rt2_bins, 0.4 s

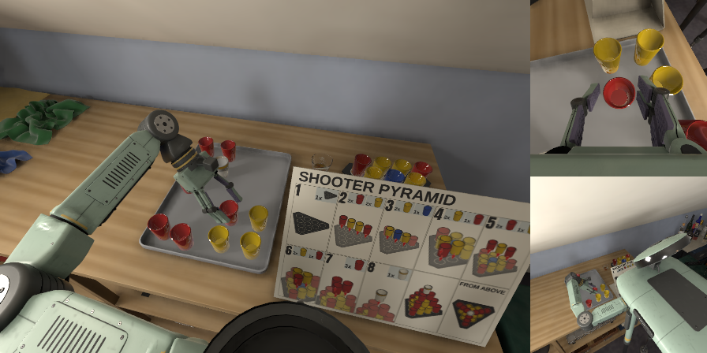R 570 184 66, -17 -62 -76, -96 27 0, 61. Base. Head 12 48. Camera 233 16 585, 66 14 -74, 21 -98 0

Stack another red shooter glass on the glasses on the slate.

0 128 128 127 127 128 128 171 128 128 128 128 128
